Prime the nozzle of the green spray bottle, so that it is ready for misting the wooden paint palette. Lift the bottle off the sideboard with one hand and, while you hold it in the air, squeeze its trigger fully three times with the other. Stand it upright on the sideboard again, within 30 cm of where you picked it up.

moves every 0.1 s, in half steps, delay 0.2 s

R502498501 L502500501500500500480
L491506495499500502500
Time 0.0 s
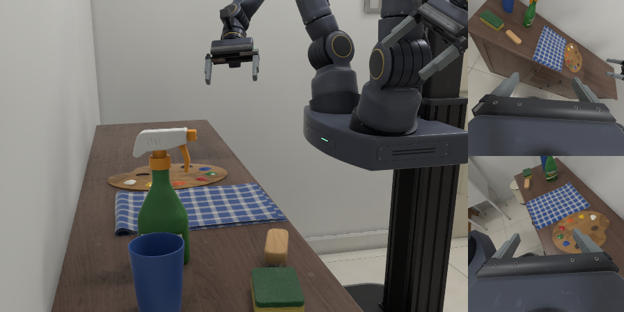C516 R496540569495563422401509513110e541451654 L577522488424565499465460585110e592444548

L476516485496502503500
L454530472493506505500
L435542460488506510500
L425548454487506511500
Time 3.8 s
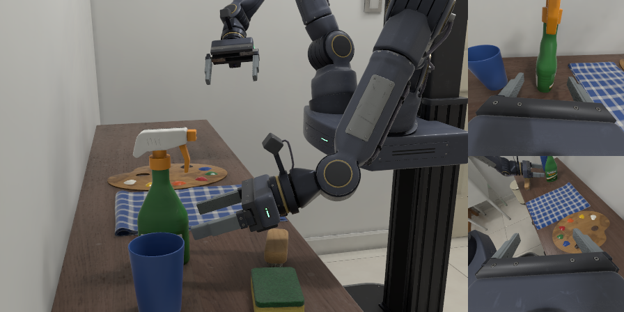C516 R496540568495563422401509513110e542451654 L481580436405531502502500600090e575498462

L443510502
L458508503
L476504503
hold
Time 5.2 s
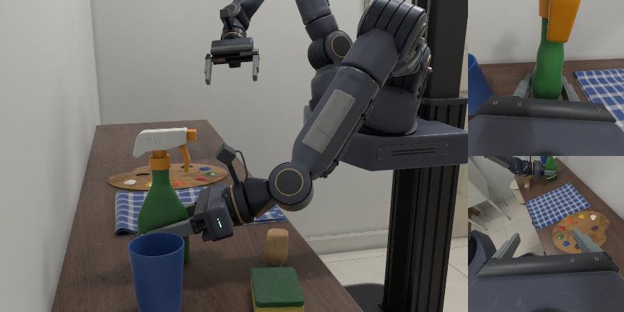C516 R496540568495563422401509513110e542451654 L465584436405531502502500600051e564506463

R500498500500500500470 L501496503500500500490
R498496483497500501500 L502486505500500500490
R494494463495498502500 L502472510500500500490
R490490441492498503500 L502452517
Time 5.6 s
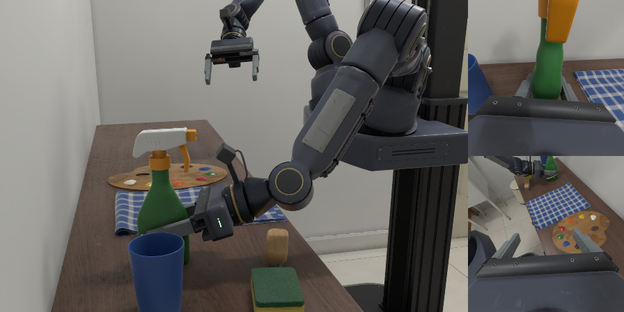C516 R496540568495563422401509513110e542451654 L465584436405531502502500600050e564506463

R486486423491498504500 L505442525
R485486407488498505500 L509440539
R485486400487498507500 L513446554499502502500
R484484401486498506500 L515460566
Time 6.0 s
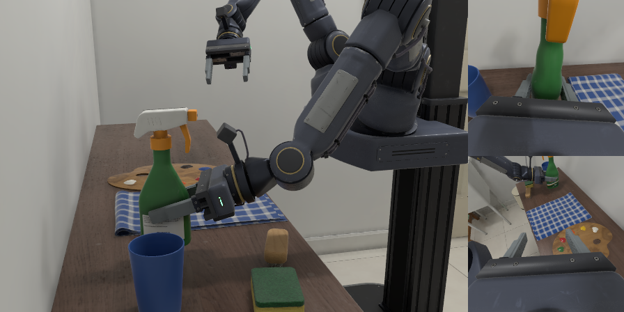C516 R493538553496558419401507511080e535453649 L466575440405532502502500600050e566499464

R482482400487498504500 L515470575
R483484403487498504500 L516480578500502500500
R484484401488498505500 L518482579500504500500
R484484401488498505500 L518484579
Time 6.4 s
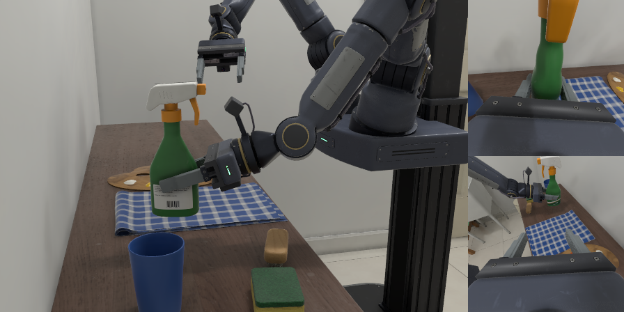C516 R489535532495551414400505508080e524458639 L468568454405531502502500600050e570489468

R483482399486498506500 L517484581
R483484408486500506500 L514486573500502500500
R485484416488500505500 L512486563
R488486433491500504500 L511488548
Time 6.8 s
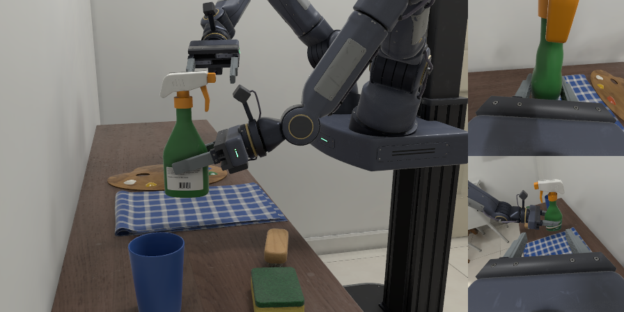C516 R486533510495543410400502506080e516465626 L472565470405531503503500600050e571482471

R492490455494498503500 L508492531499502502500
R497494480 L504494518
R500496496
hold
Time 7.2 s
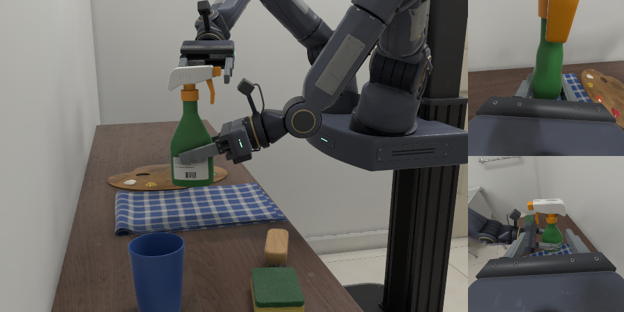C516 R483531497496538408400500505080e513472616 L474564479405531504505500600050e571479474

hold
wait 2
R502498505
R503496506
hold
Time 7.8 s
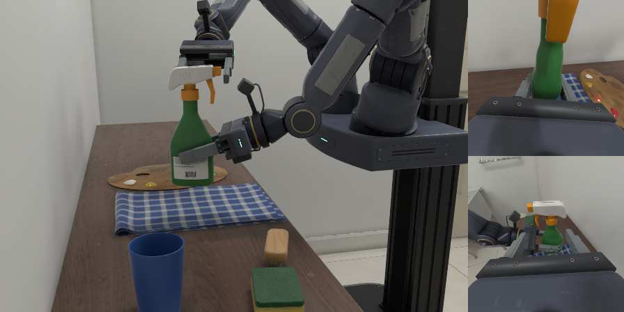C516 R483531497495538407400500505080e513472615 L474564479405531504505500600050e571479474

hold
hold
R500506487
R500514466498502499500
R499524445
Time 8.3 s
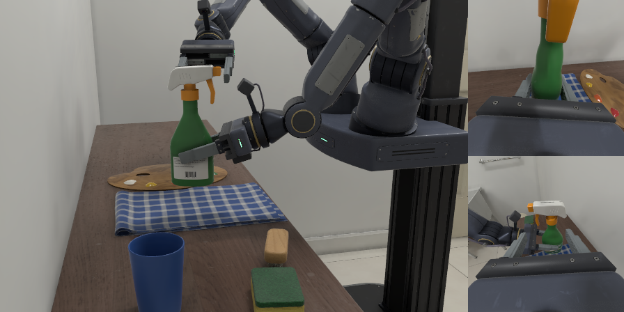C516 R483530497495538407400500505080e513472616 L474564479405531504505500600050e571479474

R498528434
R500528430
R499524436
R499518450
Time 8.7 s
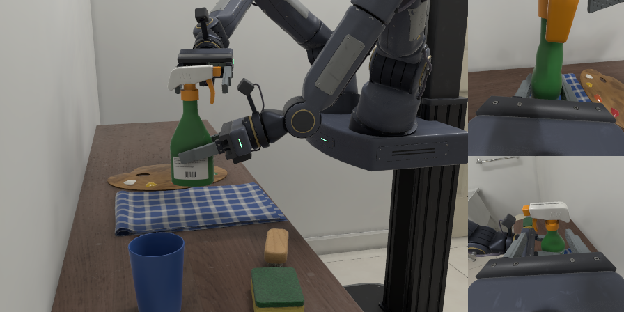C516 R482535486495537407400500506080e512478606 L474564479405531504505500600050e571479474

R500514462
R500506482
R503500495
hold
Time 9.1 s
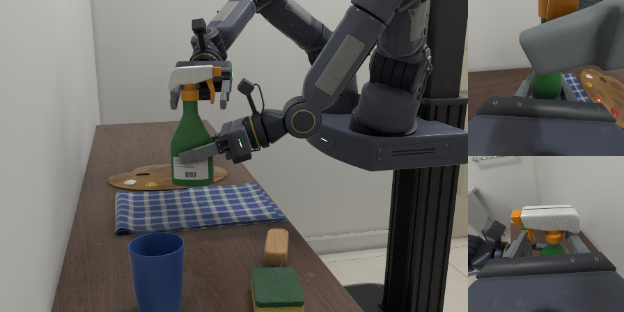C516 R482540474495537407400500506080e514485594 L474564479405531504505500600050e571479474

R501498503499500502460
R501498503499500502460
R501498503500500500460
R503498504500500500460
R505496503500500500471
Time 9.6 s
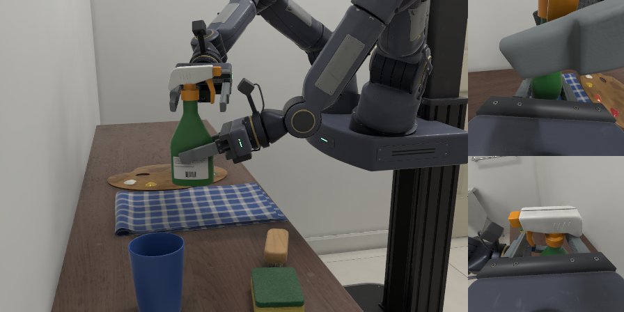C516 R482540473495537407400500506075e514486593 L474564479405531504505500600050e571479474

hold
R510496503499500497519
hold
hold
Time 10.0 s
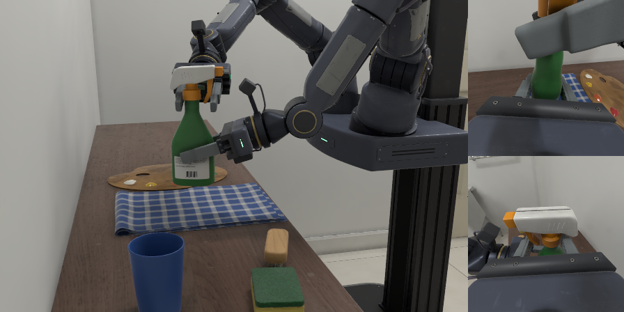C516 R481540473494537407400499506053e514486593 L474564479405531505505500600050e571479474

hold
hold
hold
hold
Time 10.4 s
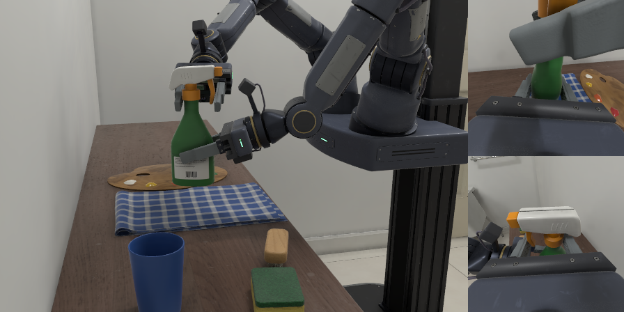C516 R482540473494537407400499506069e514485593 L474564479405531504505500600050e571479474

hold
R501498503500500500462
hold
hold
hold
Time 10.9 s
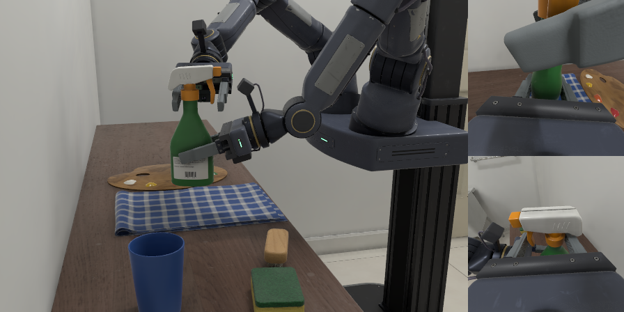C516 R482540473494537407400500506072e514485593 L474564479405531504505500600050e571479474

hold
R508498502
hold
hold
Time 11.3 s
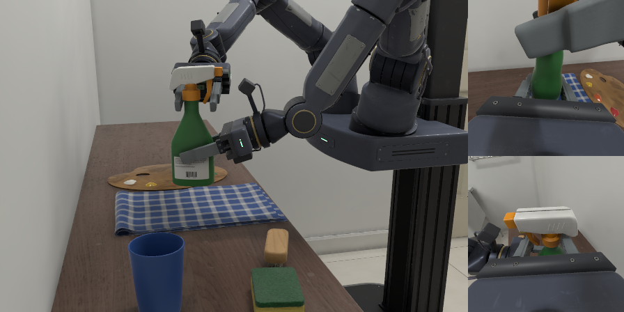C516 R481540473493537407400499507053e514486593 L474564479405531504505500600050e571479474

R508498502499498497519
hold
hold
hold
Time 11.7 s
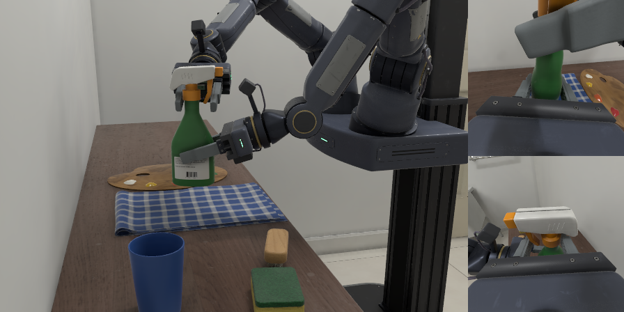C516 R481540473493537407400499507053e514486593 L474564479405531504505500600050e571479474

hold
hold
hold
R503498504500500500461
hold
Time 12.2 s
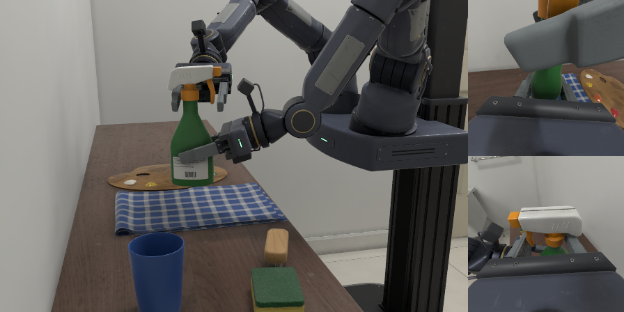C516 R482540473494537407400500506072e514486593 L474564479405531504505500600050e571479474

hold
hold
hold
hold
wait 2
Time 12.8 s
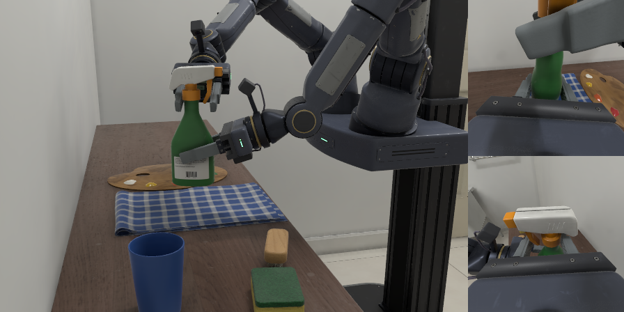C516 R481540473494537407400499506053e514486593 L474564479405531504505501600050e571479474

R508496502498500499528
hold
hold
R503498504
hold
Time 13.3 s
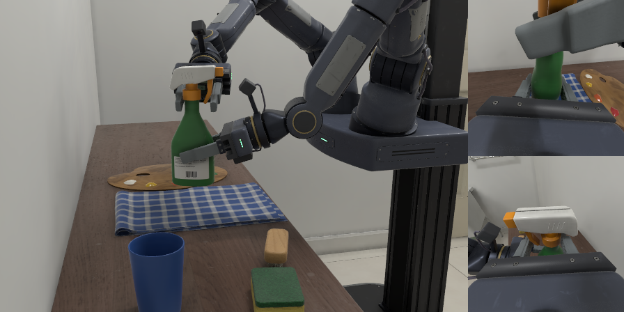C516 R482540473494537407400499506061e514486593 L474564479405531505505500600050e571479474

hold
hold
hold
R502492517
R505486534 L502496501
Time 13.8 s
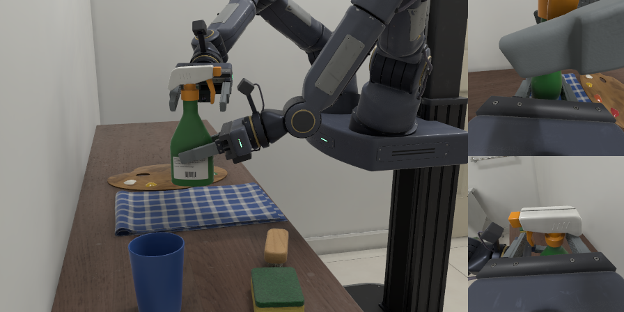C516 R482540473494537407400500507081e514486593 L474564479405531504505500600050e571479474

R505476556 L498498486
R507470573 L495500466
R507466582 L489504443
R507464587 L486506423502498501500
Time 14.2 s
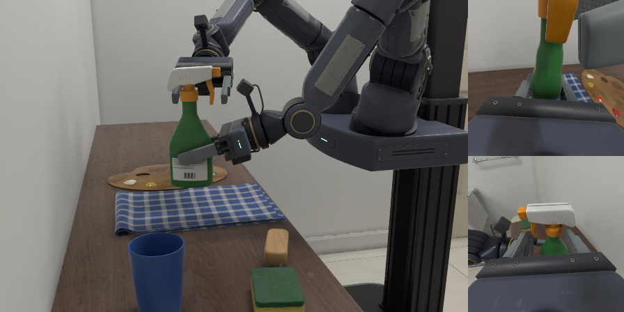C516 R482537481494537407400500507081e512482600 L473564477405531505505500600050e571479473

R506466584 L484508409
R508470576 L484510406500496500500
R508476558e520466540 L483512408
R505484543e518474523 L483516410
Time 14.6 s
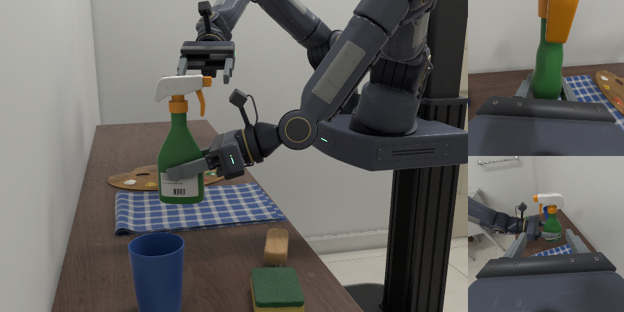C516 R483530499493537407400499507081e511473617 L469567460405531504504499600050e571485470

R505492521e509488509 L487528426
Re502498501 L490540445499498502500
R501498503 L494548463
L497546476
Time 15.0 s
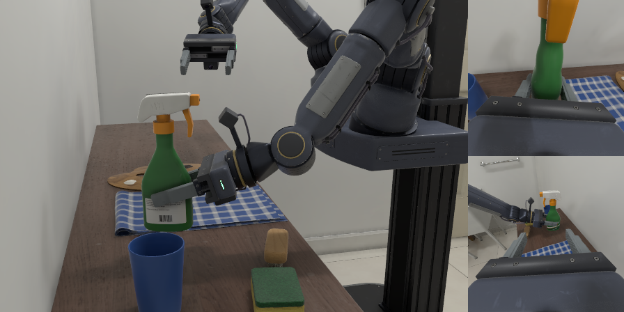C516 R484527506494537407400500507081e514468624 L466573442405532503503499600050e568494466

R503498504 L499538488500498500500
L501532494
L501516498
L502502501
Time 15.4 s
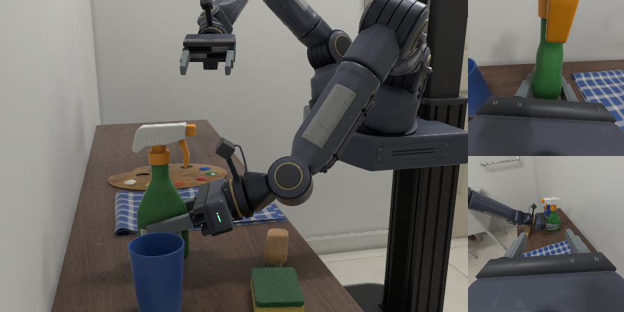C516 R484527506494537407400500507081e514468624 L465584437405531502502499600050e564506463

hold
hold
hold
L502496501500500500500
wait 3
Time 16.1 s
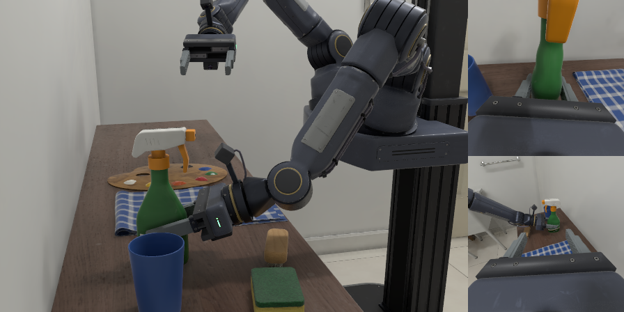C516 R484527506494537407400500507081e514468624 L464584437405531502502499600050e564506463

hold
hold
hold
hold
L503496504500500500540
L501496503
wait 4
